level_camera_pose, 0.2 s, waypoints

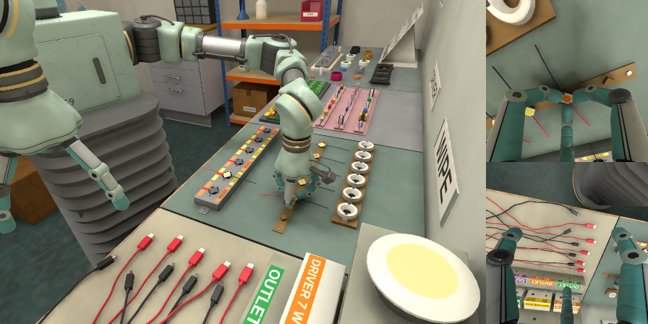R -261 247 309, 0 100 0, 73 0 69, 142, tips 0 -82 147, 71 41 147, -71 41 147. L 94 460 511, 0 100 0, -36 0 -93, 17, tips 0 18 132, 14 -8 132, -14 -8 132. Base. Camera 470, -3 56 83, 100 6 0
R435562327500600500573500569142t500500500i500500500m500500500 L524615378500600500464500407017t500500500i500500500m500500500 B500500500

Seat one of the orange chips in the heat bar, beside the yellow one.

L524613378500600500464500407014t500499499i499501500m501501500
